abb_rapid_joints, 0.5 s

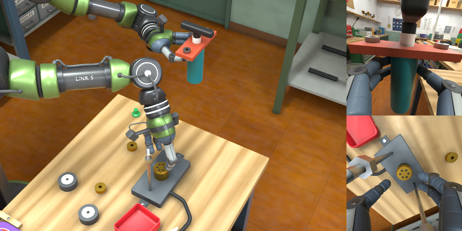R joints -23 21 65 -39 -75 -102, 598 -71 98, 0 0 -100, -66 75 0, 52, tips 0 -35 145, 12 34 146, -12 34 147. L joints 28 10 55 91 -87 -26, 621 271 173, 95 -32 0, -32 -95 0, 41, tips 0 29 144, 12 -29 147, -12 -29 147. Torso joints 836. Base. Camera 778 -795 1003, -14 69 -71, 98 20 0
T_ROB_R: MoveAbsJ [-23.4,21.0,65.4,-39.2,-75.3,-101.5], vmax, fine, tool0;
T_ROB_R: g_MoveTo 51.6;
T_ROB_R: Set_thumb [0.0,-35.0,145.4];
T_ROB_R: Set_index [11.5,33.7,146.4];
T_ROB_R: Set_middle [-11.5,33.8,146.6];
T_ROB_L: MoveAbsJ [28.2,10.1,54.6,91.4,-87.2,-25.6], vmax, fine, tool0;
T_ROB_L: g_MoveTo 40.8;
T_ROB_L: Set_thumb [0.0,28.6,143.8];
T_ROB_L: Set_index [11.5,-29.3,146.6];
T_ROB_L: Set_middle [-11.5,-29.2,146.6];
Set_torso [836.2];
Set_base [0.0,0.0,0.0];

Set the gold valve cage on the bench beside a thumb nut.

T_ROB_R: MoveAbsJ [-23.3,21.0,64.8,-39.3,-74.9,-101.2], vmax, fine, tool0;
T_ROB_R: g_MoveTo 52.0;
T_ROB_R: Set_thumb [0.0,-34.7,145.4];
T_ROB_R: Set_index [11.5,33.8,146.3];
T_ROB_R: Set_middle [-11.5,34.0,146.6];
T_ROB_L: MoveAbsJ [28.1,9.7,55.3,91.5,-87.1,-25.3], vmax, fine, tool0;
T_ROB_L: g_MoveTo 26.0;
T_ROB_L: Set_thumb [0.0,-13.5,122.7];
T_ROB_L: Set_index [11.5,9.6,129.6];
T_ROB_L: Set_middle [-11.5,9.6,129.6];
Set_base [0.0,-0.2,0.0];
